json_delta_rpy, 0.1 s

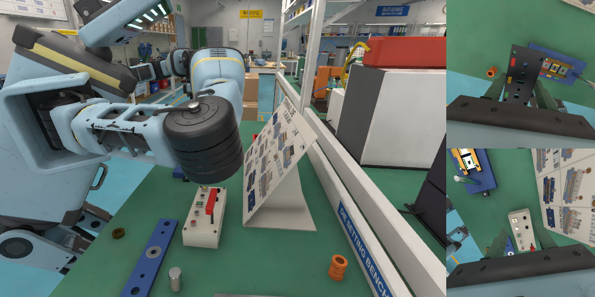R 394 -242 197, 1 1 -100, 87 -50 0, 55. L 447 132 180, 0 -1 -100, -42 -91 1, 58. Base. Camera 178 -802 449, 35 84 -42, 92 -39 0

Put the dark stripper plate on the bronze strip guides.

{"right": {"position": {"x": -2.4, "y": -23.4, "z": -0.5}}, "left": {"position": {"x": -6.9, "y": -13.4, "z": 4.3}, "rotation": {"roll": 0.0, "pitch": 0.2, "yaw": 7.6}, "grip": 0.42}}
